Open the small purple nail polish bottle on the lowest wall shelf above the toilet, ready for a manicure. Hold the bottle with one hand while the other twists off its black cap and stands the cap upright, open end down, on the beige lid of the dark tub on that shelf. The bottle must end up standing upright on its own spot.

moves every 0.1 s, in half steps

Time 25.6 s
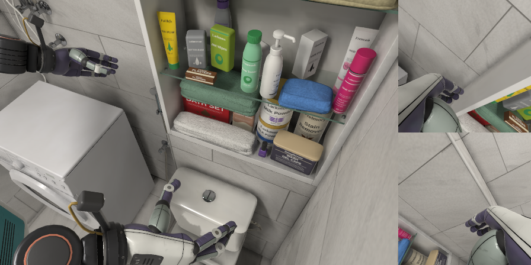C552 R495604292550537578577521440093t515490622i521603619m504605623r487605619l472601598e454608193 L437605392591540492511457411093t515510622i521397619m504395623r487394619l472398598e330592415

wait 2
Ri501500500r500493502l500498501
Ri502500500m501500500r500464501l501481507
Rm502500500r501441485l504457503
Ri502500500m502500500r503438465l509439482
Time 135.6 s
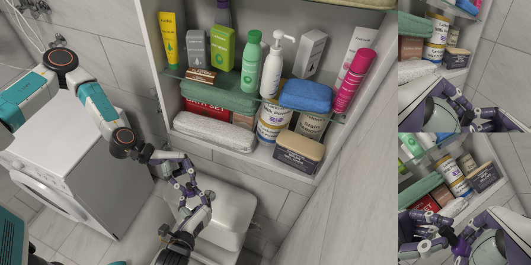C552 R483683335470530591595502530020t514532622i524567622m506569623r492529564l483531557e437681212 L482672338542558430413502450017t515470622i523436623m506439623r492469578l482468570e389623417

Lt500496500i500504499m500506499
Lt500496500i500504499m500500499
Lt500500499
Lt500497499i500498501m500503499
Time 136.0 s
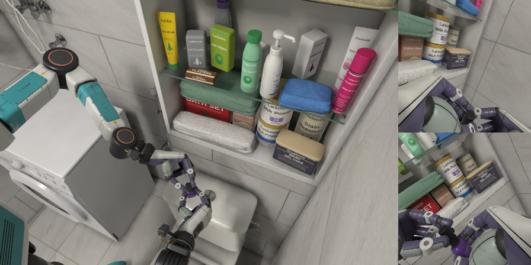C552 R483683335470530591595502530020t514532622i524567622m506569623r492529564l483531557e437681212 L482672338542558430413502450013t515468622i524440622m506440623r492469578l482468570e389623417

Lt501491497i499500500m500507498r500500498l501500499
Lt502485495i499503499m500510497r500501496l502501496
Lt502485495i499506499m500511496
L498500498500498500500t501487495m499511495r500501496l502501496
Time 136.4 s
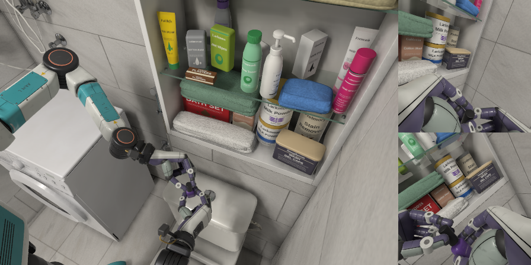C552 R483683335470530591595502530020t514532622i524567622m506569623r492529564l483531557e437681212 L482672338542558430413502450011t516465621i523439622m507441624r492470575l483469567e389623417

L497500496498480500500r500501496l502501496
L495498495498462500500r500501496l501501496
L493500493500454498500r500501496l501501496e535552479
L493500493500452498500r500501496l501500497e540572470
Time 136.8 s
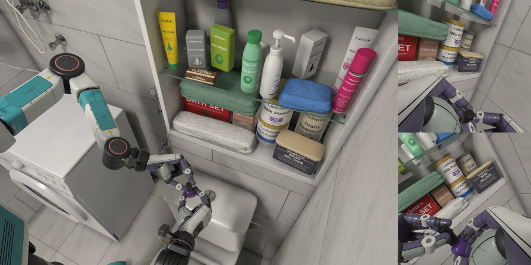C552 R483683335470530591595502530020t514532622i524567622m506569623r492529564l483531557e437681212 L482672337557557441427502431010t515466621i523440622m506441623r492471571l484470562e393629415

L495500493498450500500r500501496l501500497e547578461
L497498492498450500500e553576450
L497500490500452498500r500501496l500500498e553580438
L497500490500454498500e547578436
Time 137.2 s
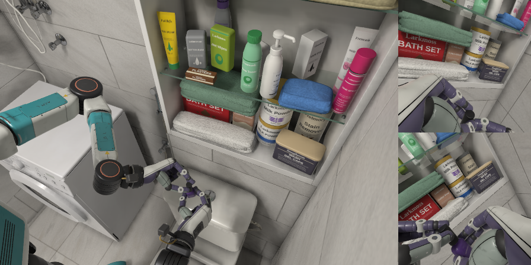C552 R483683335470530591595502530020t514532622i524567622m506569623r492529564l483531557e438681212 L482672337575556465457502410010t515466621i523440622m506441623r492472568l484470559e404646405

L495498495500470500500e528554455
L497496496r500500497l500499499e507530481
L498492498e499516492
L498488500e497510496
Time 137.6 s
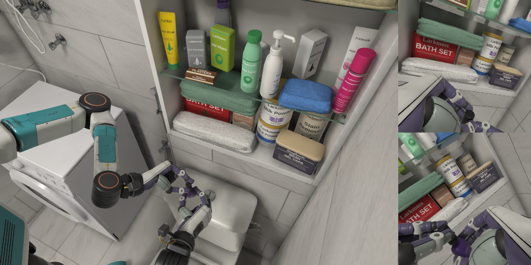C552 R483683335470530591595502530020t514532622i524567622m506569623r492529564l483531557e438681212 L482671337579557475469502405010t515466621i523440622m506441623r492472565l483469557e407654399

L500482498
L500480498r499499498
L498476500
L498476500
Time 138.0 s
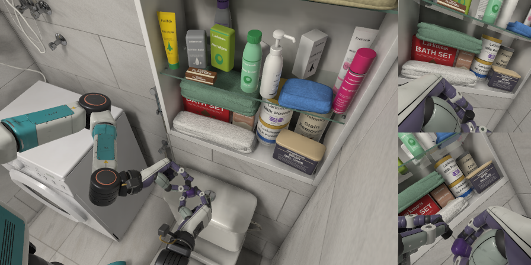C552 R483683335470530591595502530020t514532622i524567622m506569623r492529564l483531557e438681212 L482667337579557475469502405010t515466621i523440622m506442623r492472564l483469556e407653399

L500486500
L500494500
hold
hold
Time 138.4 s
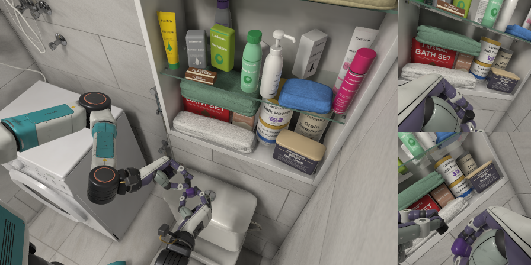C552 R483683335470530591595502530020t514532622i524567622m506569623r492529564l483531557e438681212 L482665337579557475469502405010t515466621i523440622m506442623r492471564l483469556e408653399

R500498498 L515486508502500498500
R500500498 L533474517504500497500
R502500498498500502500 L558468524506498497500t500487496e514472502
R503502495 L577468527506496497500e523468495
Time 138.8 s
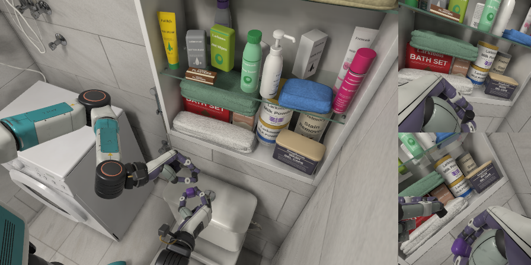C552 R483683335470530590595503530020t514532622i524567622m506569623r492529564l483531557e438681212 L489661340580556477470505405010t515466621i523440622m506442623r492471564l483469556e409649399

R503502495 L589474525504496499500e528474486
R501504496 L594482522502496500500e529484479
R501502496498500502500 L596488520500496498500e532488473
R503502495 L598494520500494500500e537488466
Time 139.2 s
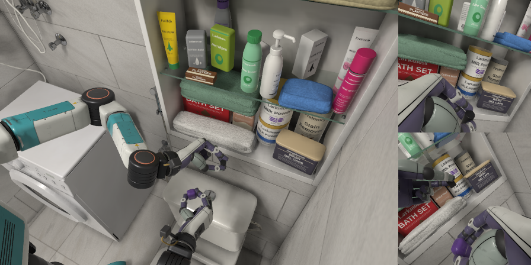C552 R484684334470531590595504530020t514532622i524567622m506569623r492529564l483531557e438680211 L510657345581556481473507404010t515466622i523440622m506442623r492471564l483469556e416645394

R508500497500502500500 L600496520500494500500e541486460
R514498498500504500500 L602496517500494498500e542486453
R518496501498506500500 L600494518500494498500e543486447
R524498500498508500500 L598496518500494500500e542484443
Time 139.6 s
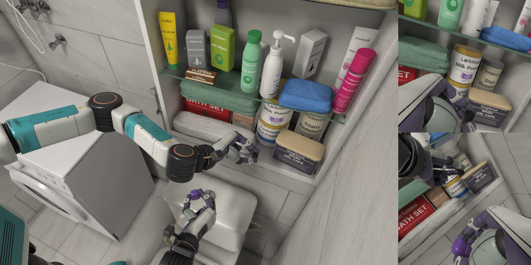C552 R487684334472531591596505528020t514532622i524567622m506569623r492529564l483531557e438680212 L532656350582556484477506403010t515466622i523440622m506442623r492471564l483469556e425642384

R531496502500512502500 L594498520e544482439
R537494503500514502500 L588500521502496500500e537482438
R541494504500516500500 L576502525500496498500e534482440
R547492505500518500500 L565506529
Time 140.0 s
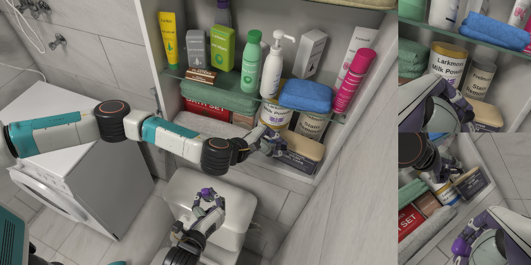C552 R495683334481531593598506518020t514532622i524567622m506569623r492529564l483531557e438683217 L552656355582556487480506402010t515466622i523440622m506442623r492471564l483469556e434637371

R552492507500520500500 L554508535
R550490507500520498500 L545508534502498500500
R541494506500516500500 L534508527
R531494504500512500500t506528487i498485496 L523506519
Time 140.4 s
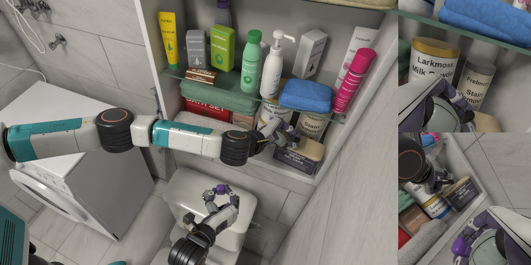C552 R507681336494531595600506505020t514532622i524567622m506569623r492529564l483531557e438686225 L562658362582556488481507402010t515466622i523440622m506442623r492471564l483469556e438635360

R514496502500508500500 L510502511
hold
hold
L500500500
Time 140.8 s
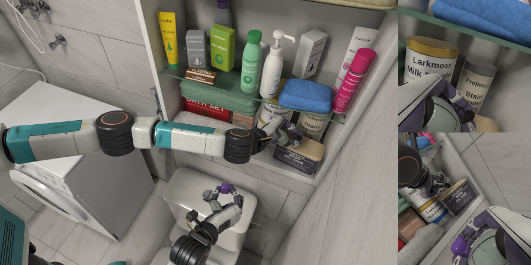C552 R509681336497531595600506501020t516532622i523567623m506568622r492529564l483531557e438687227 L564658363582556488481507402010t515466622i523440622m506442623r492471564l483469556e439634358

hold
Rt503528487m500486495
hold
L498502500
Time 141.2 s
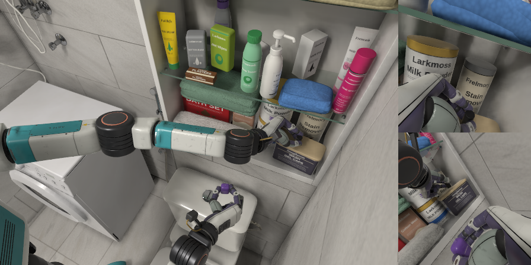C552 R509681336497531595600506501020t516532622i523567623m506568623r492529564l483531557e438687227 L564659363582556488481507402010t515466622i523440622m506442623r492471564l483469556e439634358

L500506500
L500508500
L500508498
L498506498
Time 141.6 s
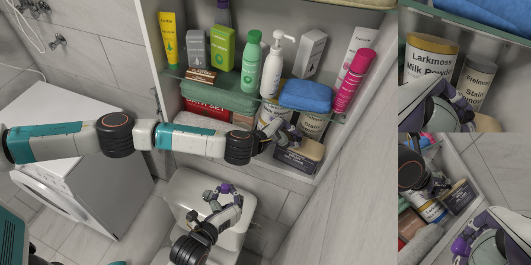C552 R509681336497531595600506501020t516532622i523567623m507568623r492529564l483531557e437687227 L564660363582556488481507402010t515466622i523440622m506442623r492471564l483469556e439635357

L498504500500502500500t499490497i500503499m500507497r500500499
Lt500497499i500501500m500502499
Lt500501500i500499500m500499500r499500500
Lr499500500
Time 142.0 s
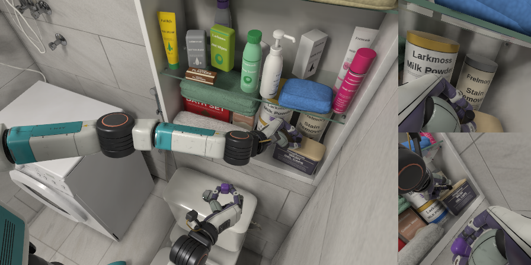C552 R509681336497531595600506501020t516532622i523567623m507568623r492529564l483531557e438687227 L564661363582556487480507402012t515467622i523439622m506441623r492471564l483469556e439635358

Lt500501500i500499500m500499500r500500499
Rt502528487 Li500499500m500499500r500500499
Lt500503500i500497500m500497500
Lt500506500i500493501m500492500r500500503l500501504
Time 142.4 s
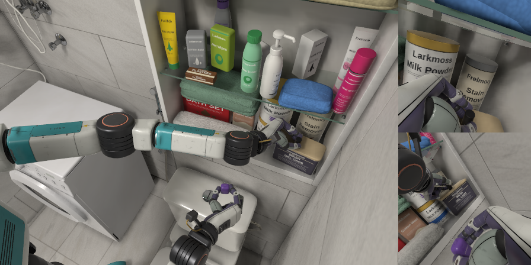C552 R509681336497531595600506501020t515532622i523567623m507569623r492529564l483531557e438687227 L564661363582556487480507402015t515469622i523438623m506439623r492472565l483469556e439635358

Lt500505500i500494500r500501505l500500505
Lt500503500r500498509l500499509
Ll500499506
Lr500499504l500500506
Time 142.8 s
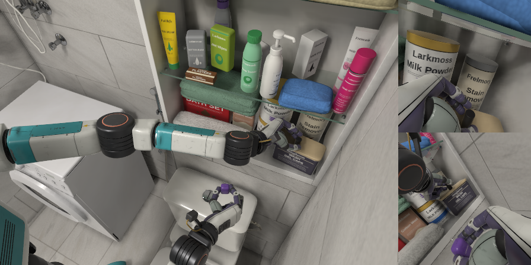C552 R509681336497531595600506501020t514532622i523567623m507569623r492529564l483531557e438687227 L564661363582556487480507402026t515473622i523432623m506432623r492470573l483469564e439635358

Lr500499503l500500505
Lr500499503
Lt500499500
Lr499499502l500499502
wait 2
L498492498l500499502
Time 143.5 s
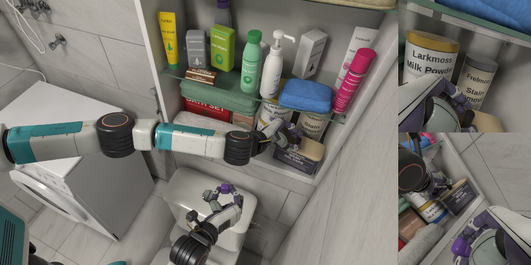C552 R509681336497531595600506501020t514532622i523567623m507569623r492529564l483531557e438687227 L564661363582556487480507402026t515473622i523432623m506432623r491469578l482468569e439635358

R502498502 L494486499l500499501
R516496510 L490478499
R533494519502502500500 L486472498
R553492531504506499500 L475470496
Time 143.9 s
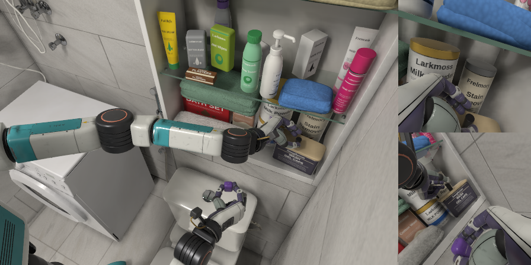C552 R513680338498531595600506501020t514532622i523567623m507569623r492529564l483531557e440686230 L562657363582556488480507402026t515473622i523432623m506432623r491468579l482468570e438635362

R566492539504508499500 L462472491e482498553
R571490542504508497500 L448476490e475500562
R569492542504508499500 L433478488e470506567
R559496544504508499500 L420484490e462512570
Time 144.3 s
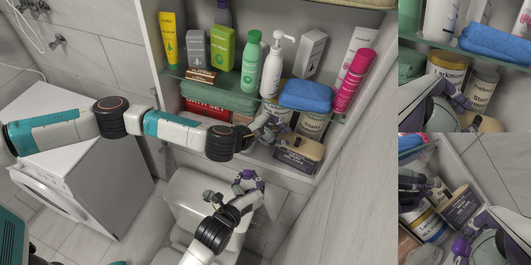C552 R528679347503527596600505496020t514532622i523567623m507569623r492529564l483531557e447681243 L551651361582556488481507402026t515473622i523432623m506432623r491468579l482468570e432635375

R549500547502508500500 L410486495t500502500i501499500m500498499e456512571
R538504549502508500500 L401488502t500505500i501495500m500495499e452510572
R529508548502508500500 L396490507t500509500i500492500m500492500e447510568
R521510543500508500500 L394490510t500511500i500489500m500490500e445508565
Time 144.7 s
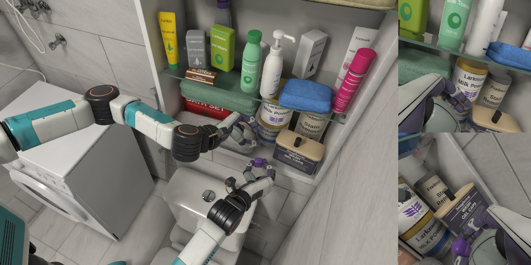C552 R537680358508526596599505491020t514532622i523567623m507569623r492529564l483531557e451676257 L530648361582555488481507402034t515477622i524428623m506427623r491468579l482468570e422638391

R514510542500508498500 L395490512t500508500e444504559
R511512537500508500500 L395492512i500496500e441504555
R509510531500508500500 L395490512e441500551
R505514523 L395492512e440500547
